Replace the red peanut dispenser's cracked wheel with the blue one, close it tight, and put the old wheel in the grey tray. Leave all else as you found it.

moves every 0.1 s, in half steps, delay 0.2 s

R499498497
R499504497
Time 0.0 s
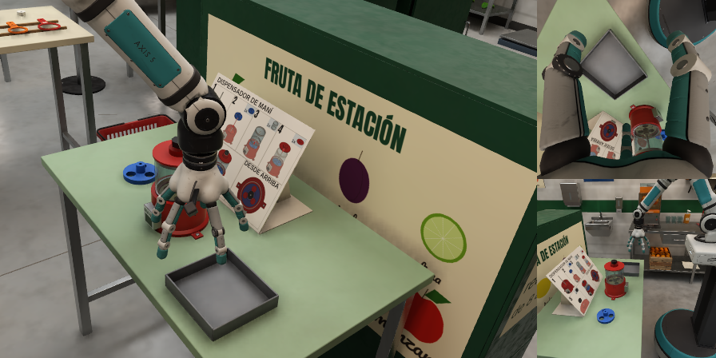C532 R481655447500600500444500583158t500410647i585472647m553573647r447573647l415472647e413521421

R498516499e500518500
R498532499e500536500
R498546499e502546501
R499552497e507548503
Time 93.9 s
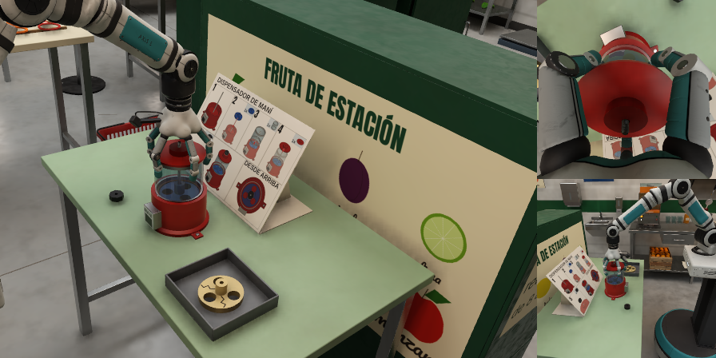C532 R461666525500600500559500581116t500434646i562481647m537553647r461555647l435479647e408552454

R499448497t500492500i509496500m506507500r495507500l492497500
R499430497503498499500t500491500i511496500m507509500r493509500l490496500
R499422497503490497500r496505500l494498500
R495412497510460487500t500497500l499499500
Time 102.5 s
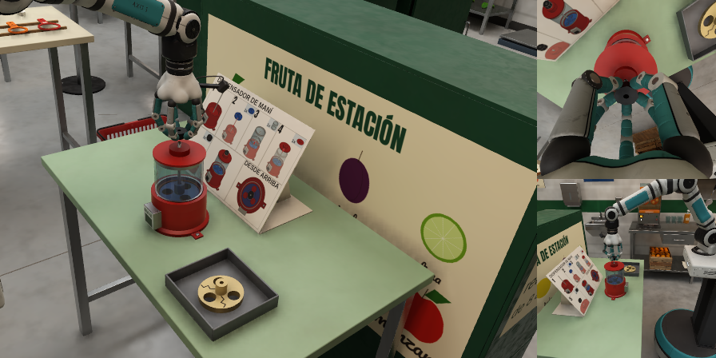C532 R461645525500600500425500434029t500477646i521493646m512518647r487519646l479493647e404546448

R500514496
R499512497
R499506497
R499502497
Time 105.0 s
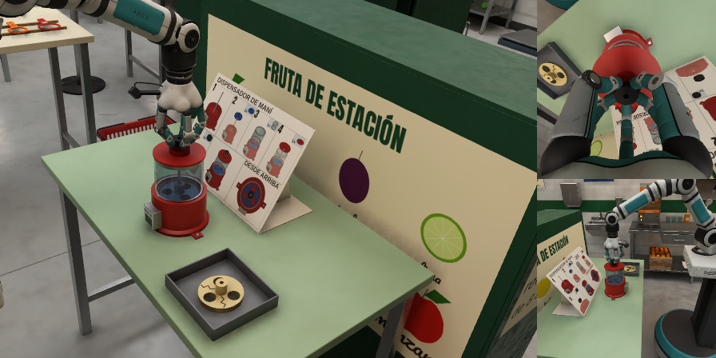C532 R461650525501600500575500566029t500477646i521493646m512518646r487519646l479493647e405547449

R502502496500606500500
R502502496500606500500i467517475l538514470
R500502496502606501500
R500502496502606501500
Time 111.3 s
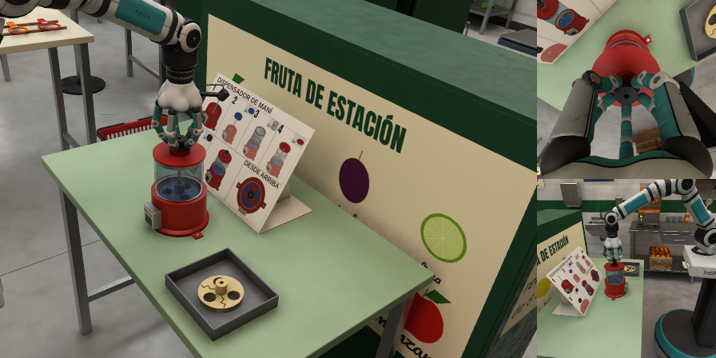C532 R461650525499600500424499435034t500476647i523493647m515521646r485520647l475492647e405548449

R499498497501544498500t500513494i484505492m491488493r510487492l517505492
R499498497501584498500t500523488i471510482m483478483r517476482l530509482
R499498497502602501500t500522487i471510481m482477482r517475481l530509481
R499498497502606501500t500525484i467511476m479474478r519472477l533510477
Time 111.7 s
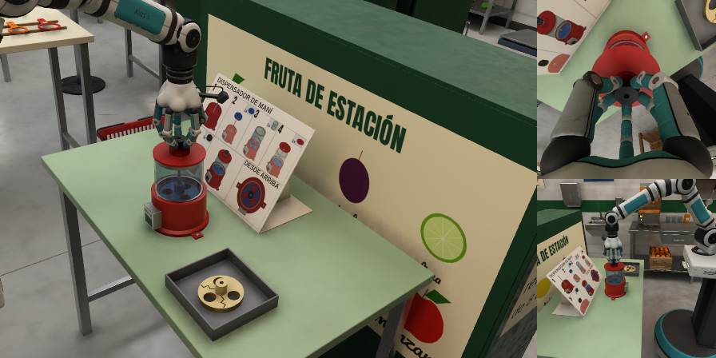C532 R461650525500600500411500454031t500477647i522493646m515519646r487519646l477493647e405548449

R499496497500606500500t500527482i464511472m477472474r521469473l535512473
R499496497500606500500i464511473
R499496497500606500500t500526483l535512474
R499496497500606500500m477472475
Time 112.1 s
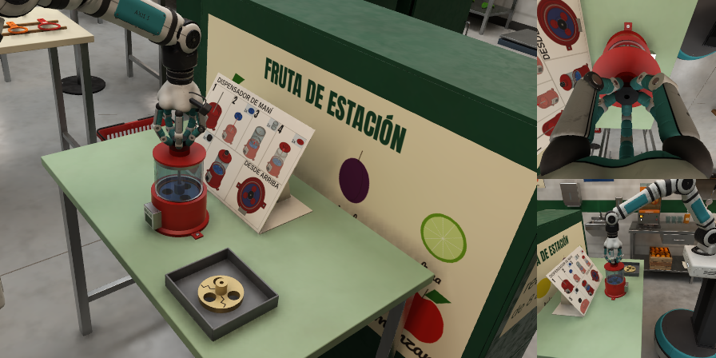C532 R462650525500600500408500540029t500479646i521494646m515519646r487519646l479493646e405547449

R498496499500606500500
R500496500500608500500
R500496500500608500500
R500496500500606500500
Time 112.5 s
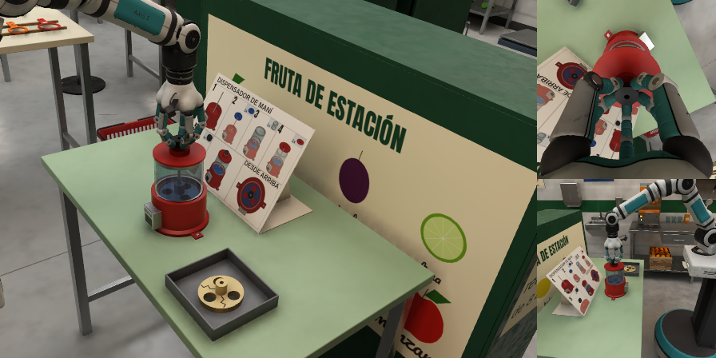C532 R461650525500600500455500590029t500479646i521494646m515519646r487519646l479493646e405547449

R500496500501606498500
R501496498501606498500
R501496498502606501500
R503496499502606501500
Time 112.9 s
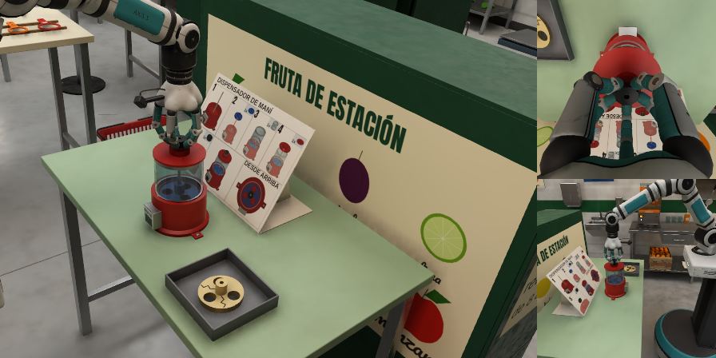C532 R461650525500600500533500594029t500479646i521494646m515518646r487519646l479493646e405547449

R503496499500606500500
R503496499501606498500i464510473l534513474
R503496499501606498500
R503496497500606500500m476473475
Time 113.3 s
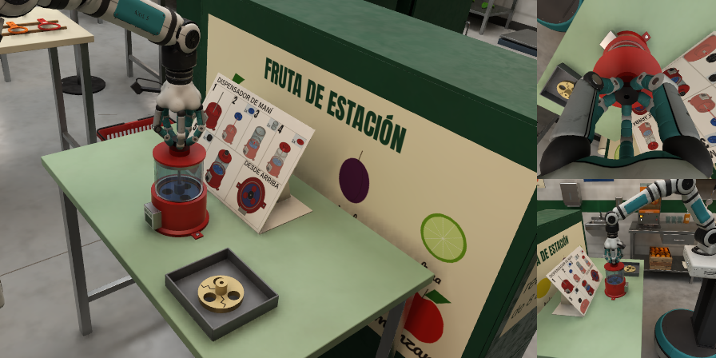C532 R461650525500600500594500534029t500479646i521494646m515518645r487519646l478493646e405548449

R503496497500608500500
R502496496501608498500
R502496496501606498500
R502496496500606500500
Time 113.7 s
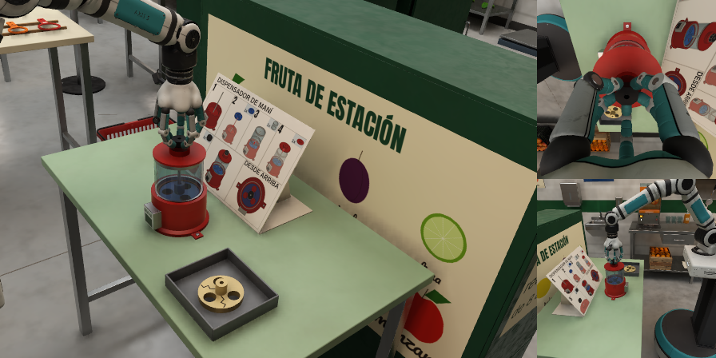C532 R461650525500600499594500465029t500479646i521494646m514519646r486519646l478493646e405548450

R502496496500606500500
R503496495500606500500
R501496494500606500500
R500496496500606500500
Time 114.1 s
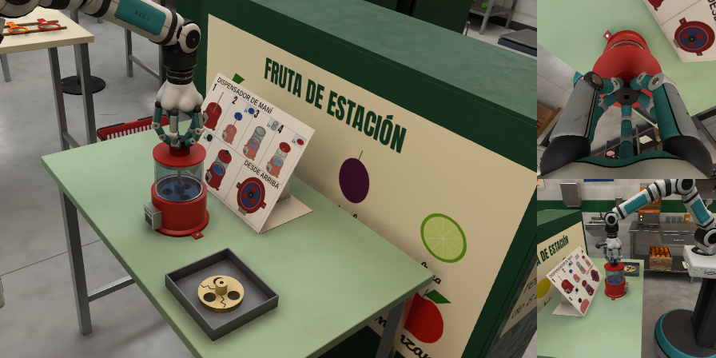C532 R461650525500600500541500409029t500479646i521494646m514519646r486519646l478493646e405548450

R500496496500606500500i464509473l534514474
R500496496500580500500
R500496496500536500500
hold
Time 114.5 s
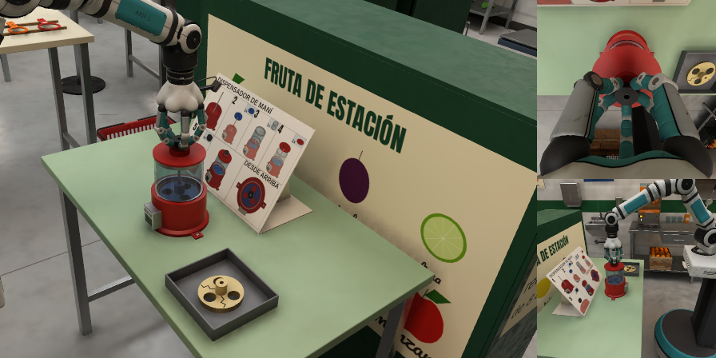C532 R461650525499600500466500406029t500479646i521494646m514519646r486519646l478493646e405548449

hold
Rt500519489i473506483m482480484r517477483l525510484
Rt500506497i491502496m494494496r505493496l508503496
Rt500499500i500500501m500500501r500500501l500500501
R500496496500498500500i501500500m500501500r500501500l500500499
Rt500500499m500500499l500500499
R499498497500492500500t500500499i500500499m500500499r500500499
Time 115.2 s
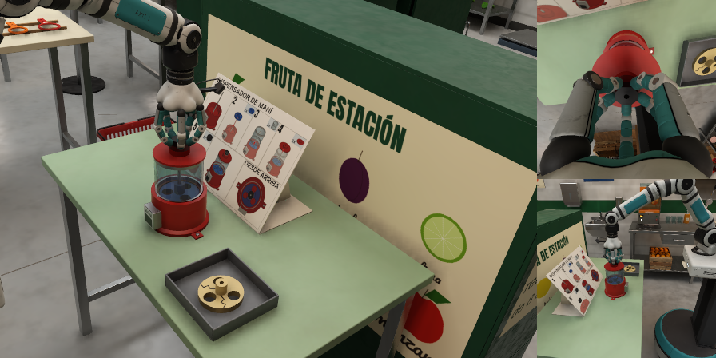C532 R461650525499600500458500409032t500477646i522494647m515520646r485520647l477492647e405548449

R499498497500454500500t500498499i502499499m502502499r499502499l498500499
R499498497500416500500t500493500i507497500m504506500r496506500l494499500
R499498497500398500500i508497500r496506500l494499500
R499498497500394500500i505498500m502503501r497503500
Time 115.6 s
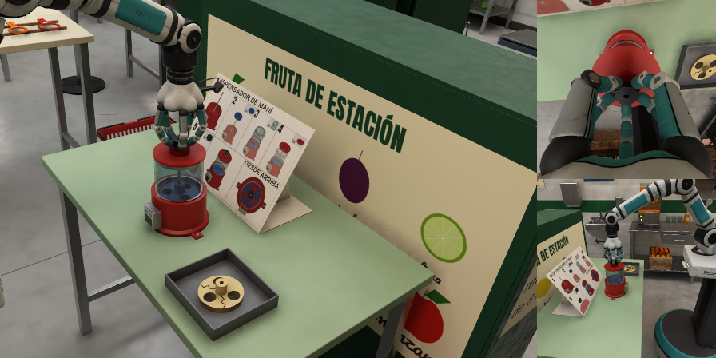C532 R462650525499600500472500404035t500475646i524493646m516521646r484521646l475491646e405548449

R499498497500394500500i502499500m500501501r500501500l499500500
R499498497502394501500
R499498497502394501500
R500498496500394500500r500499500
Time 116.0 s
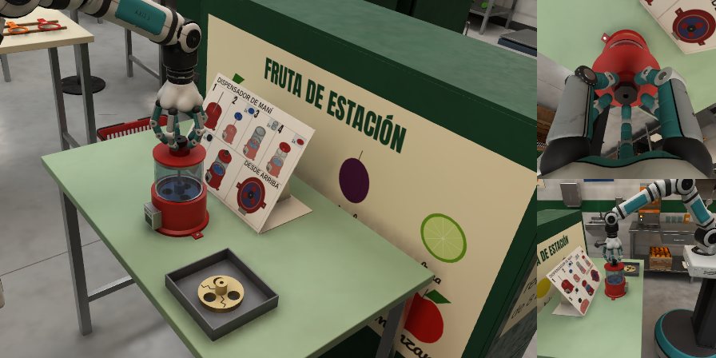C532 R462650525500600499547499412047t500469646i530490646m519526646r481526646l470490646e405548450

R499498497500394500500
R499498497500394500500
R499498497500394500500
R499498497500394500500
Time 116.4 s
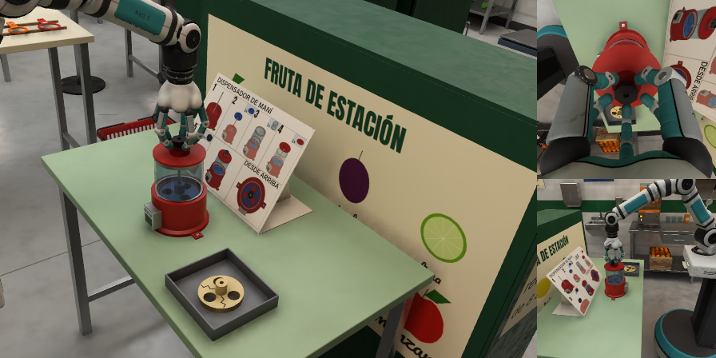C532 R461650525500600499596500472047t500469646i530490646m519526647r482526646l470490646e405548449

R499496497502394501500
R499496497502394501500
R499498497500394500500
R499498497500394500500
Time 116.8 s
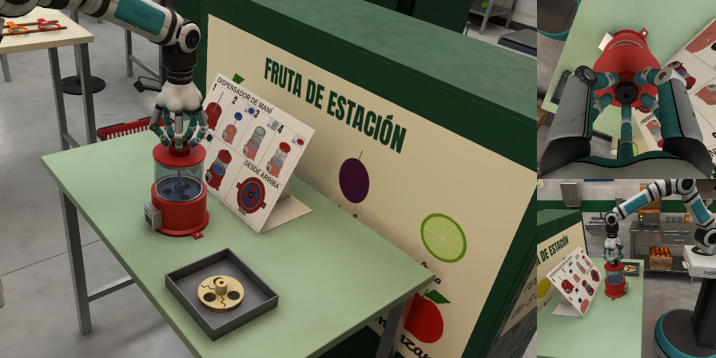C532 R461650525500600500587500549047t500469646i530490646m519526647r481525646l470490646e405547449

R501498498500394500500
R502498496500394500500
R499498497500392500500
R499498497500394500500
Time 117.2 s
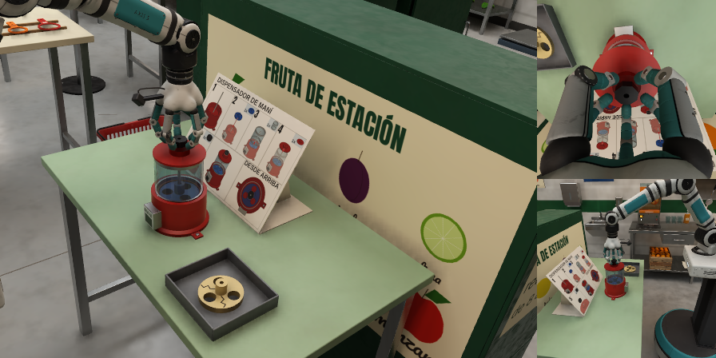C532 R461650525500600500526500597047t500469646i530490646m519526647r481525646l470490646e405548449

R499498497500394500500
R499498497500394500500
R499498497502394501500
R499498497502394501500
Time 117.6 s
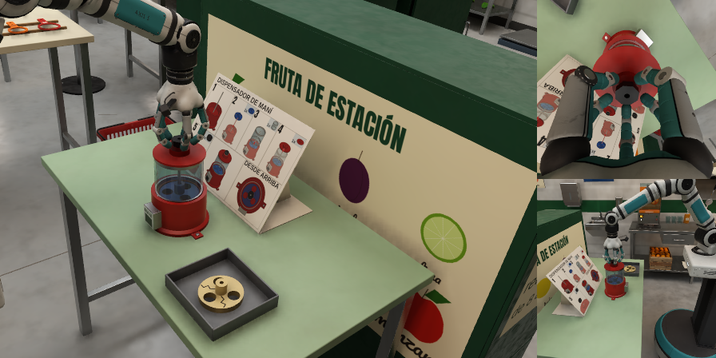C532 R461650525500600500449500586047t500469646i530490646m519526647r481525646l470490646e405548449

R500496496501394498500
R499496497501394498500
R499498497500394500500
R499498497500394500500
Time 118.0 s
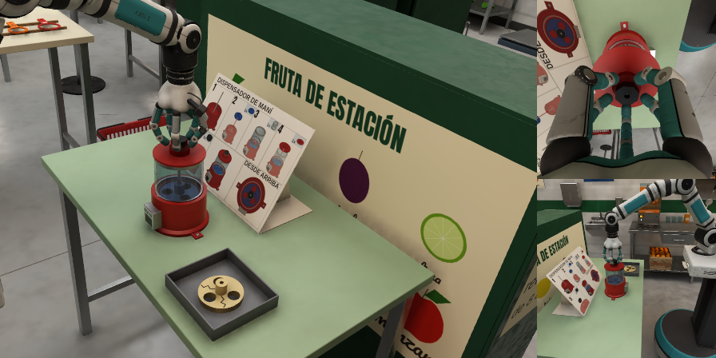C532 R461650525500600500401500514047t500469646i530490646m519526647r481525646l470490646e405547449

R499498497500394500500
R499498497500422500500
R499498497500464500500
hold
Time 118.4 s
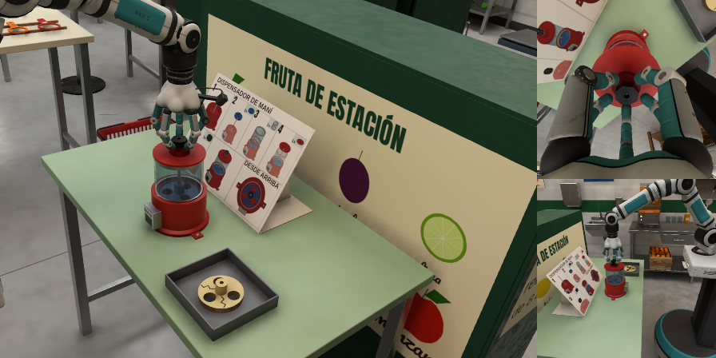C532 R461650525500600500419500441047t500469646i530490646m519526647r481525646l470490646e405548449

hold
Rt500501500i499500500m499498500r501499500l501500500
Rt500504500i496501500m497496500r503497500l504501500
Rm497496500r503497500
R500498496502502501500t500504500i496501500m497496500r503496500l504501500
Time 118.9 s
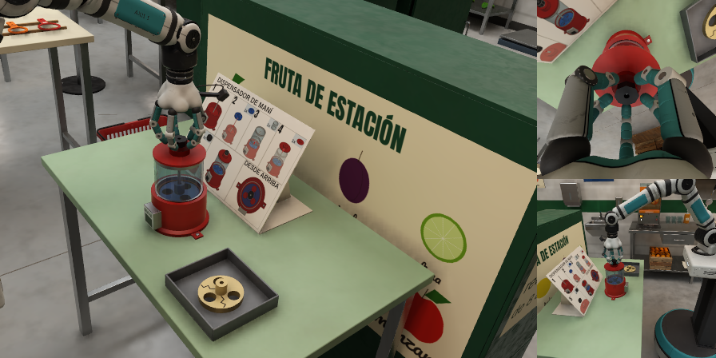C532 R461650525500600500425500434045t500469646i530490646m518525647r482525646l470490646e405548449

Rt500504500i496501500m497496500r502496500l504501500
R501496498500502500500t500504500i496501500m497496500r502496500l504501500
Rt500504500i496501500m497496500r499500500l504502500
R499498497500508500500t500499500i496502500m499499499r500500499l505502500
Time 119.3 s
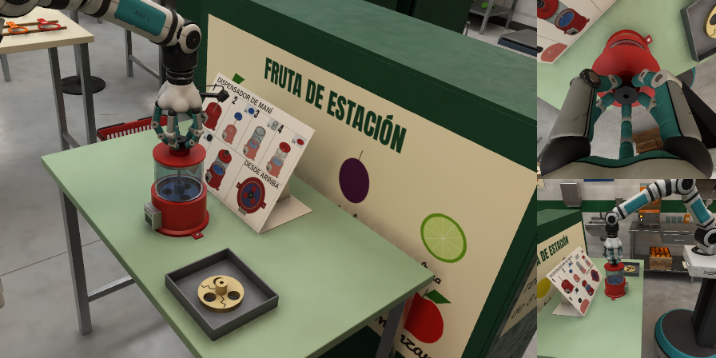C532 R461650525499600500424500435035t500475646i525492646m515520647r485521647l475492646e405547449

R499498497500546500500t500504498i494502497m495493496r505493496l506502497
R499498497500584500500t500515492i480507489m486481487r514480488l520506488
R499498497500602500500t500524486i468511478m478471476r521471478l533510477
R499498497501606498500t500526484i465513473m476469471r522469474l536510473
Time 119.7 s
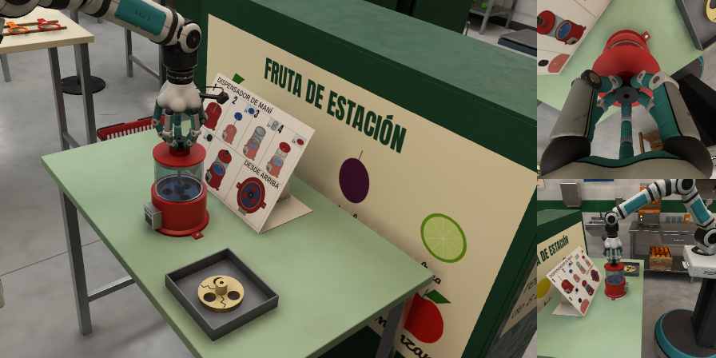C532 R461650525499600500411499455032t500476646i523492646m514519647r485520646l477493647e405548449

R501496498501606498500r522471475l535510474
R501496498500606500500i467514474m476470472l535509474
R501496498500608500500
R499496497500608500500
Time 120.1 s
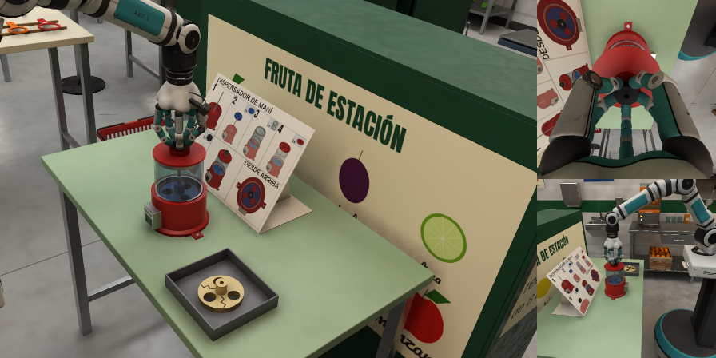C532 R461650525500600500405500531029t500478645i521491646m514517646r486519645l478494646e405547449

R499496497500606500500
R501496498500606500500
R501496498501606498500
R501496498501606498500l535508475
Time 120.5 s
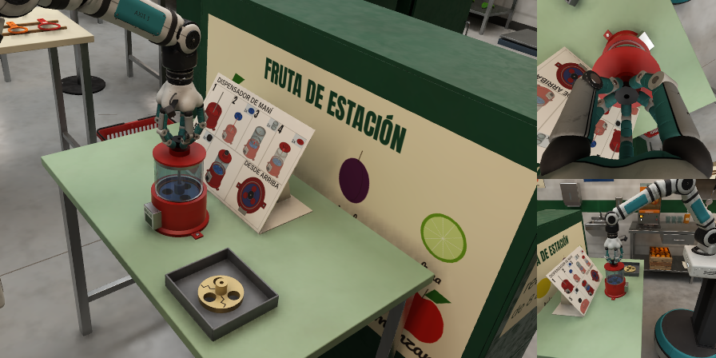C532 R461650525500600500456500590029t500478645i521491646m514517646r486519645l478494646e405548449

R501496498500606500500
R501496498500606500500
R501496498500606500500
R501496498500606500500i467515474l535507475
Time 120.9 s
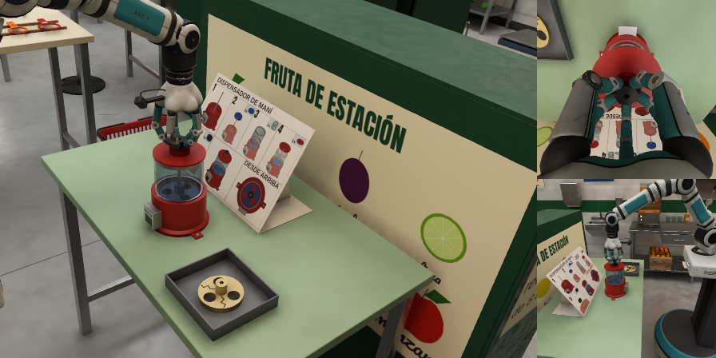C532 R461650525500600500533500594029t500478645i521491646m514517646r486518645l478494646e405548449

R501496498500606500500
R501496498501606498500
R501496498501606498500
R502496496500606500500
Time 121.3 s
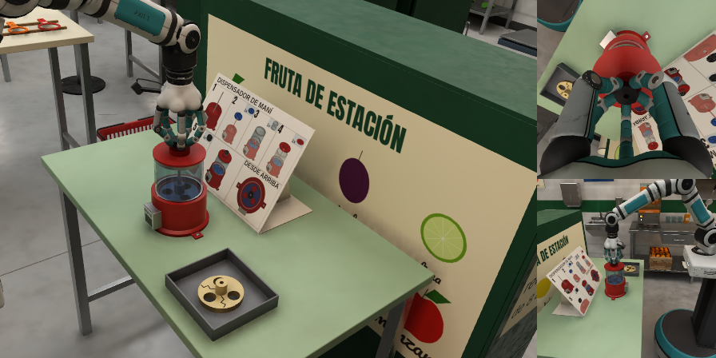C532 R461650525500600500590500543029t500478645i521491646m514517646r486518645l478494646e405548450

R502496496500608500500
R502496496500608500500i468516475
R501496498500606500500
R501496498500606500500
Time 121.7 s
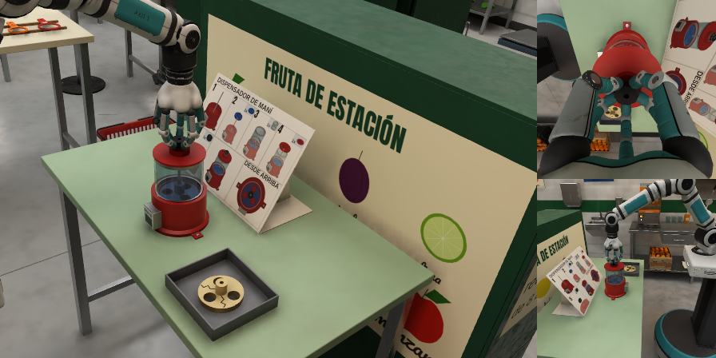C532 R461650525500600499594500465029t500478645i521491646m514517646r486518645l478494646e405548450

R502496496501606498500
R500496496501606498500m476470472r524472474
R500496496500606500500
R502496496500606500500
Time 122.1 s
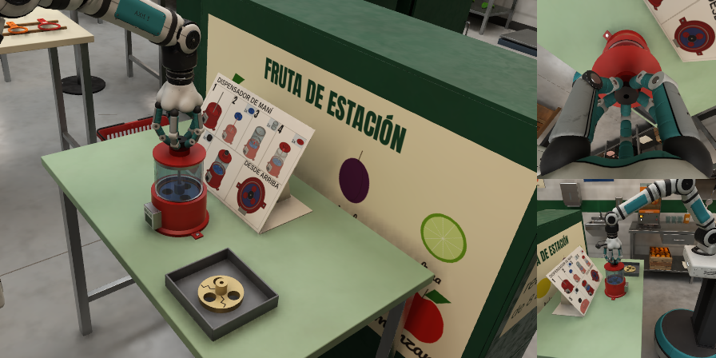C532 R461650525500600500541500409029t500478645i521492646m513518646r486518645l478494646e405548450

R502496496500606500500
R499496497500578500500
R499496497500536500500
hold
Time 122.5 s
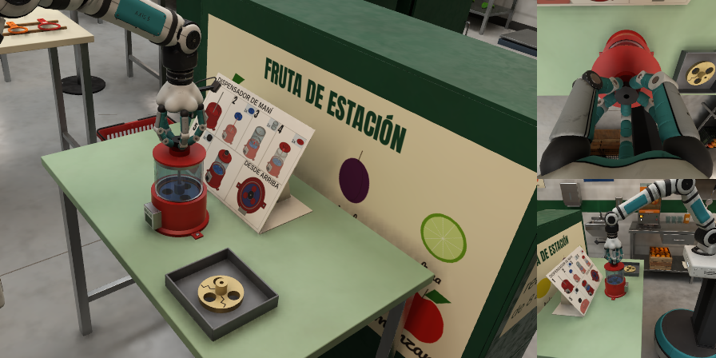C532 R461650525499600500462499408029t500478645i521492646m513518646r486518645l478494646e405548450

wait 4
R500494496
hold
hold
Rt500518490i476511484m482477482r518479484l526505485
Rt500506497i492504496m494493496r506493496l508502496
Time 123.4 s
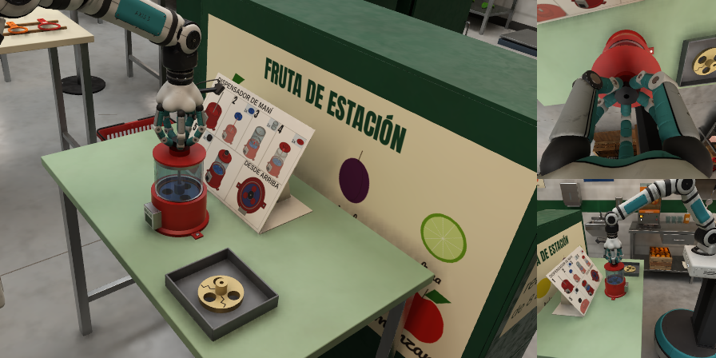C532 R461650525500600500458499409029t500478645i521492646m513518646r486518646l478494646e405548449

Rt500499500i500500501m500500501r500500501l500501500
R499496497500498500500i501500500m500501500r500501500l500500499
Rt500500499m500500499r500500499l500500499
R499498497500492500500t500500499i500500499m500500499r500500499
R499498497500456500500t500498499i502500499m502502499r499502499l498499499
R499496497500416500500t500494500i506499499m505506499r498505499l494498500
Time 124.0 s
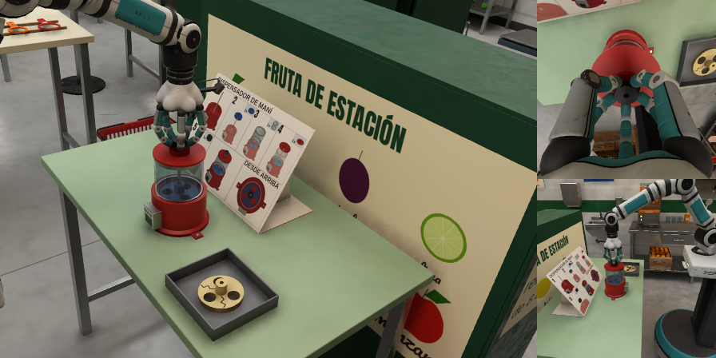C532 R461650525500600499459499409034t500475646i523491647m515520647r484520646l476493646e405548449

R499498497502396501500t500492501i506499500m505507499r498506500l494498500
R499498497502394501500t500495501m502504500r498504501l496498501
R500498496500394500500t500499501i502500501r499501501
R499498497500394500500
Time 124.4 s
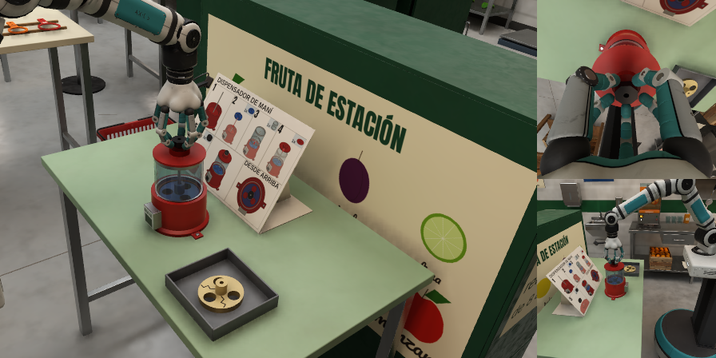C532 R461650525500600500510500401044t500470646i528490646m518524646r482524645l471491646e405548449

R499498497500394500500
R501498498500394500500
R499498497502394501500
R499498497502394501500
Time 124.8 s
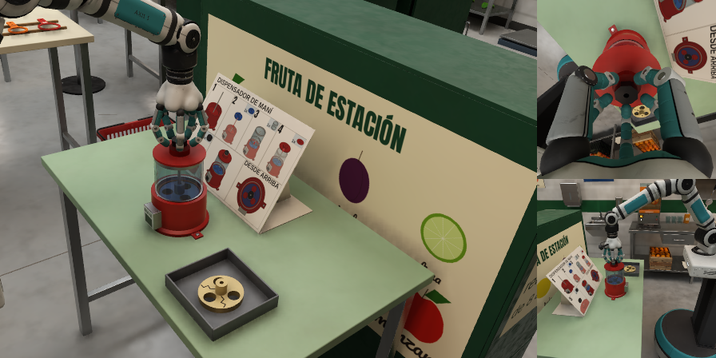C532 R461650525500600499578500437047t500468647i530490646m519526646r481525646l470490647e405548449

R499498497500394500500
R499496497500394500500
R499498497500394500500
R502498496500394500500
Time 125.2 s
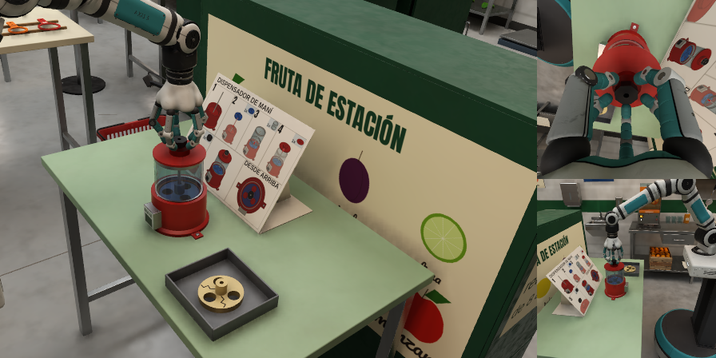C532 R461650525500600500599500512047t500469647i530490646m519526646r481525646l470490647e405548449

R501498498500394500500
R499496497500394500500
R499498497500394500500
R499498497500394500500
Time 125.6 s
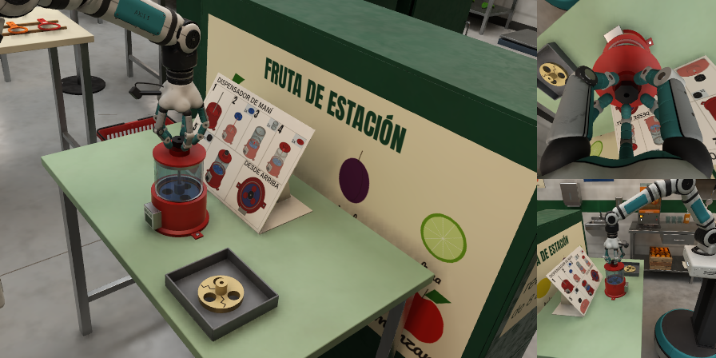C532 R462650525500600500561500579047t500469647i530490646m519526646r481525646l470490647e405548449

R499498497500394500500
R499498497500394500500
R499498497500394500500
R499498497500394500500
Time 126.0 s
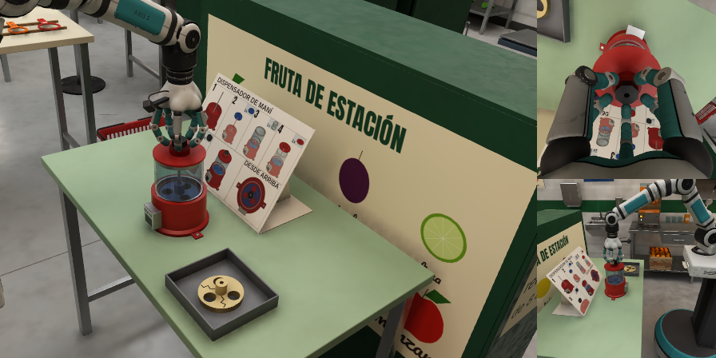C532 R461650525500600500486500599047t500469647i530490646m519526646r481525646l470490647e405548449

R499496497502394501500
R500496496502394501500
R500498496500394500500
R499498497500394500500
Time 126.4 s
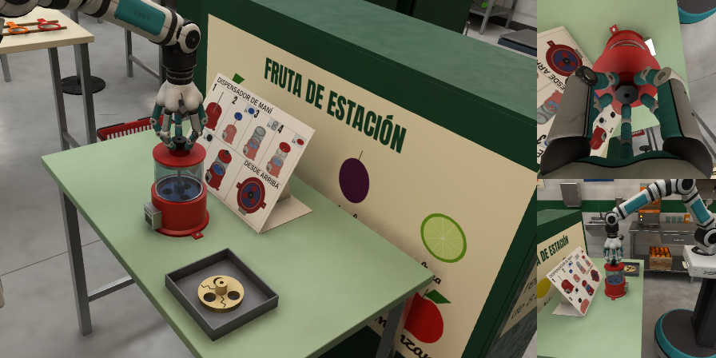C532 R461650525500600500420500559047t500469647i530490646m519526646r481525646l470490647e405548449

R499498497500394500500
R499498497501394498500
R499498497501394498500
R499498497500420500500
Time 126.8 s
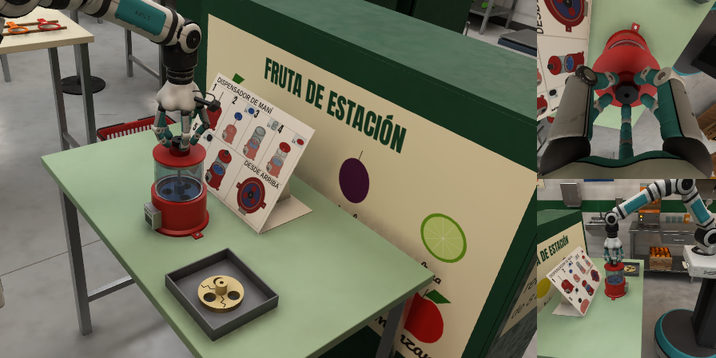C532 R461650525499600500401499484047t500469647i530490646m519526646r481525646l470490647e405548449

R499498497500464500500
hold
R499496497502500501500
hold
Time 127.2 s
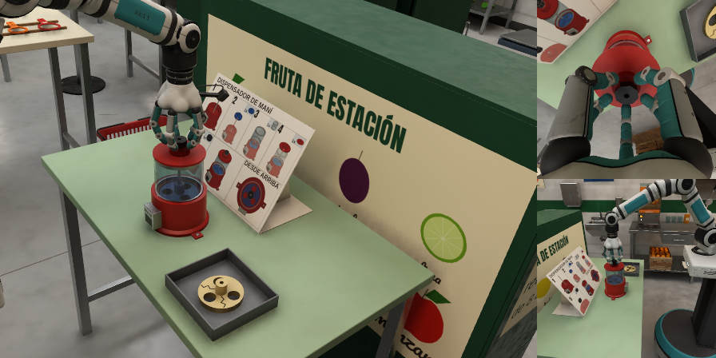C532 R461650525500600500425500434047t500469647i530490646m519526646r481525646l470490647e405548449

hold
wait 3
R502500496
hold
hold
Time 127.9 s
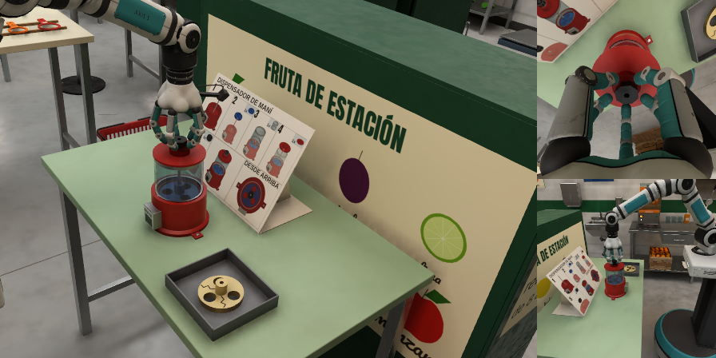C532 R461650525500600500425500434047t500469647i530490646m519526646r481525646l470490647e405547449

hold
Rt500502500i498501500m500499500r501499500l502501500
Rt500505500i496502500m498497500r503497500l505502500
R499498497500502500500t500505500i496502500r503497500
Rt500505500i495502500m498497500r503496500l505501500
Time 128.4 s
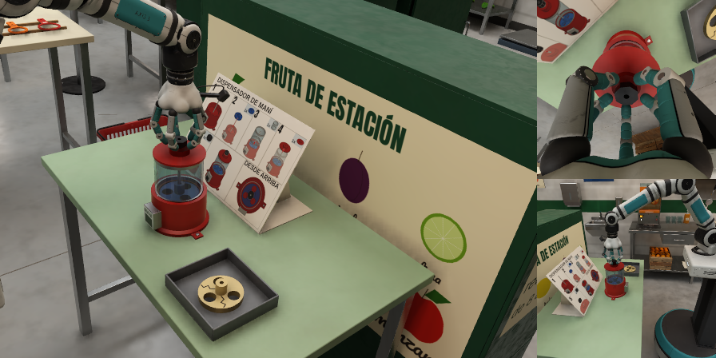C532 R462650525500600500425500434045t500470647i529491647m518525646r482525646l471491647e405548449

R499498497500502500500t500505500i495501500m498497500r503496500l505501500
Rt500505500i495501500m498497500r503496500l505501500
Rt500500499i495501500m498497501r500499500l505502500
R499498497500508500500t500502499i499500499m499500500r501498499l502501499
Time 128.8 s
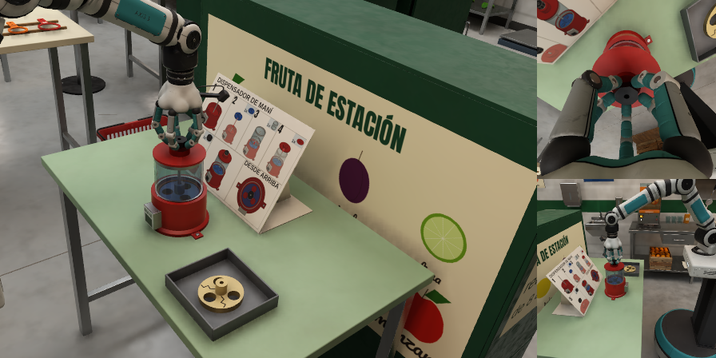C532 R462650525500600500424500435035t500476647i523492647m516522646r485521647l476492647e405548449

R499498497500546500500t500512495i485505492m491488493r510486492l516505492
R499500497500584500500t500523488i472510481m483477482r518475482l529509481
R499498497500602500500t500528482i464512473m478470474r522468473l536511472
R498498495500606500500i465512473
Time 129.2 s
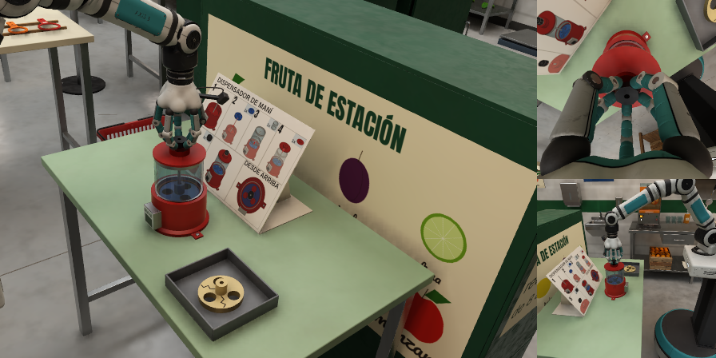C532 R462650525500600500411500454032t500477647i521493646m515521646r486520646l478493647e405548449

R498496495500606500500l534511474
R499496497500606500500m480470475l534512474
R499496497500606500500
R499496497500606500500
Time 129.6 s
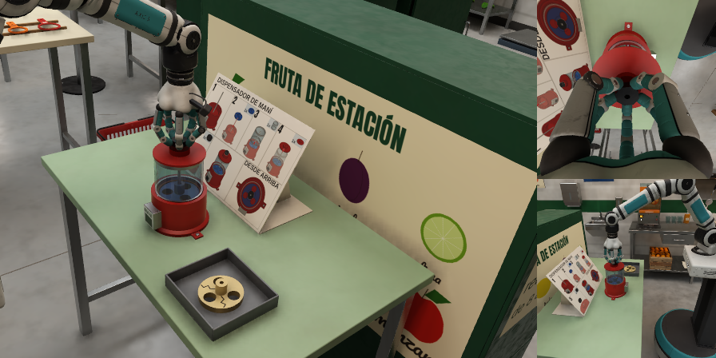C532 R462650525500600500405500531030t500478646i521493646m514520646r487520646l480493646e405548449

R499496497500608500500
R498496499500608500500
R498496499500606500500
R498496499500606500500
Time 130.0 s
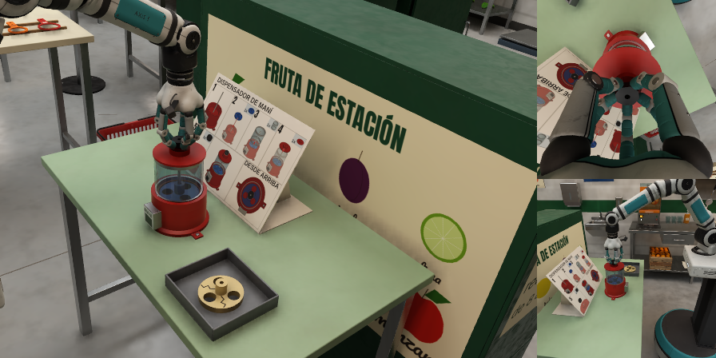C532 R462651525500600500456500590030t500478646i521493646m514520646r487520646l480493646e405548449

R500496500500606500500
R500496500501606498500t500526483r519468474l533512474
R500496500501606498500
R500496500502606501500
